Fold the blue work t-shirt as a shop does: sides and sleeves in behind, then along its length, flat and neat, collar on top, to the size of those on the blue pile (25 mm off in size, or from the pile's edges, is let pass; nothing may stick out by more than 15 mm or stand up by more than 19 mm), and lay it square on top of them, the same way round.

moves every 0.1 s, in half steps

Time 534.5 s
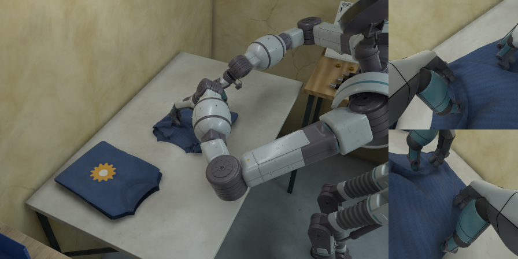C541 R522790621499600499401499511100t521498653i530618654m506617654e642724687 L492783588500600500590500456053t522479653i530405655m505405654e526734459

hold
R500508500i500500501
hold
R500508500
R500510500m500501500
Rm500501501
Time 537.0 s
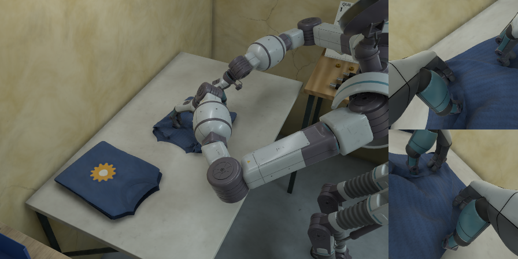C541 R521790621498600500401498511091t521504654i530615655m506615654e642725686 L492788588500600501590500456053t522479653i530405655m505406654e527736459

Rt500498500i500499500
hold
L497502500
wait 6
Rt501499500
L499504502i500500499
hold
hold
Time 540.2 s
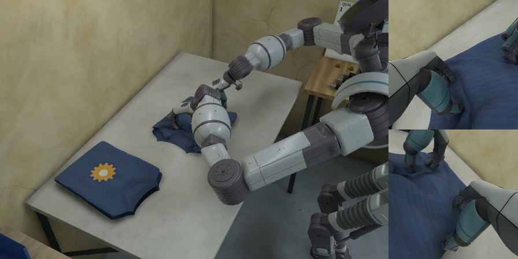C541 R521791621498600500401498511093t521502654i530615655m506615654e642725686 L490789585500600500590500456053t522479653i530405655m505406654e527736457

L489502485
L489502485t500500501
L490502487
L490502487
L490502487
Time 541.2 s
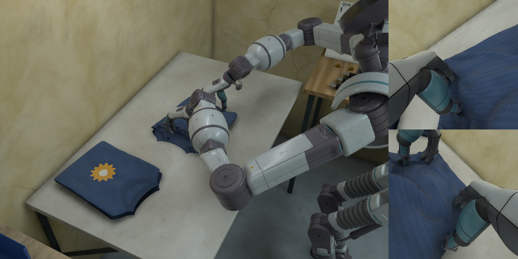C541 R521790621498600500401498511093t521502654i530615655m506615654e642725686 L485789578500600500590500456053t522479654i530405655m505406654e529735451

L490502487
L490504487
L489504488
L491504489
R502512501 L492502491i500499500
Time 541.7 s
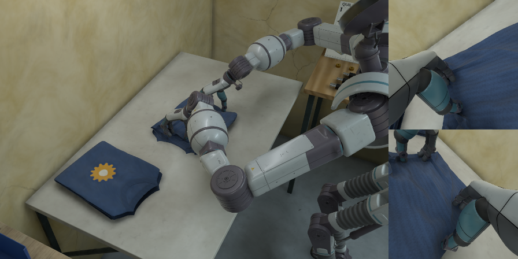C541 R521791621498600500401498511093t521502654i530615655m506615654e642725686 L483790575500600499590500456053t522479654i530406655m505406654e529735449

L495502493
L497502497
hold
hold
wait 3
L497492500
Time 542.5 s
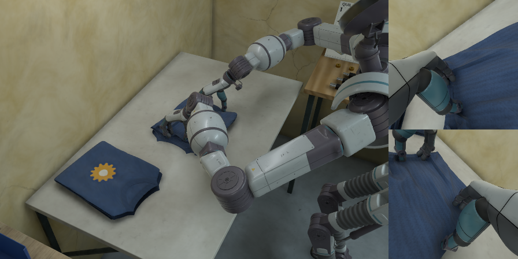C541 R521791621498600500401498511093t522502654i530615655m506615654e642725686 L482790574500600499590500456053t522479654i530405655m505406654e529735448

L497482500501502498500t500502500i500497500m500497500
L497468500i500496500
L500462500i500498500
L503454497500504500500
L504452493500506500500
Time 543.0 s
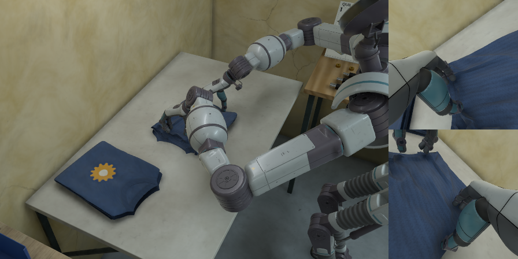C541 R521791621498600500401498511093t522502654i530615655m506615654e642725686 L482781573500600500589500454058t522481654i530402655m505403654e528732447

L503450484500508500500e498468475
L506452474500510500500
L508454462500510500500
L513458453501510498500
L515462445501510498500
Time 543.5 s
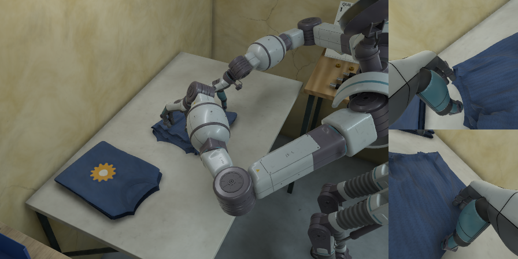C541 R521791621498600500401498511093t522502654i530615655m506615654e642725686 L485769565500600501585501447058t522481654i530402655m505403654e530725438

L517466439498510499500
L517472439498510499500
L516478443498508499500
L513488453501506498500
L509492468
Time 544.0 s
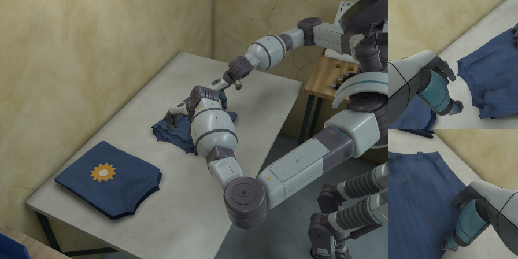C541 R521791621498600500401498511093t522502654i530615655m506615654e642725686 L489763552500600500581501441058t522481654i530402655m505403654e536719423

L503496484
L500498494498502499500
hold
L499502502
hold
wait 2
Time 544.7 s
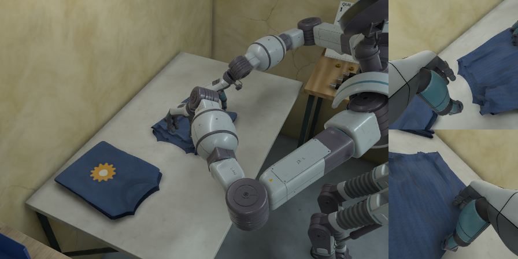C541 R521791621498600500401498511093t522502654i530615655m506615654e642725686 L489763549500600500580500440058t522481654i530402655m505403654e537718421

L505504504t500497500i500502500m500502500
L509506508500498500500t500494500i500505500m500505500
L518510513t500490500i500509500m500508500e496500505
L523512516500498500500t500489500i500510500m500510500
L527516518500498500500t500488499i500511500m500511500
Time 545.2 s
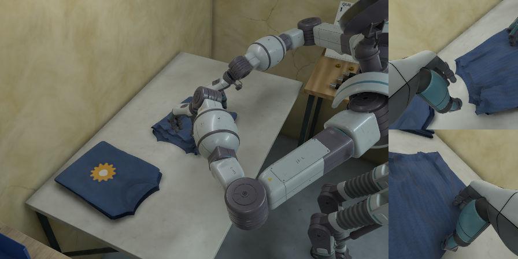C541 R521791621498600500401498511093t522502654i530615655m506615654e642725686 L492764551500600500581500441044t522474654i530409655m505409654e536719422

L530522520500498500500t500489499i500511500m500511500
L530528517500498500500t500497500i500505500m500504500
L527530515500496500500t500497499i500503499
L525532511t499502500i500502500m500501500
L521532510t500498500i500505500m500505500
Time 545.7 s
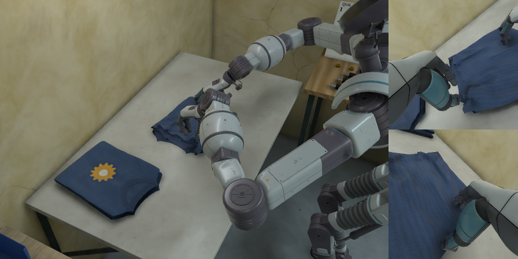C541 R521791621498600500401498511093t522502654i530615655m506615654e642725686 L500770555500600501582500443023t522463653i530420654m505419654e536723424

L516532506t500498500i500504500
L513530503t500496500m500504500
L509524502t500496499i500503499m500501499
L504518501t500491497i500507498m501503498
Lt500499500i500500501m500501500
